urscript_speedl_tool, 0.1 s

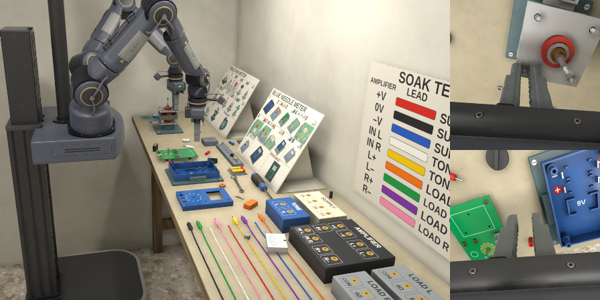R -86 531 1626, 0 100 0, 8 0 -100, 16. L -209 528 2049, 0 100 0, -41 0 91, 9. Base. Camera 646, 1 34 94, 100 -3 0

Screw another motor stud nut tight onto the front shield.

speedl(in_tool([0.000, 0.000, 0.000, 0.00, 0.00, 0.00]), a=5) # right
rq_move(218) # right
speedl(in_tool([0.000, 0.000, 0.000, 0.00, 0.00, 0.37]), a=5) # left
rq_move(199) # left
set_base([0.000, 0.000, 0.00])
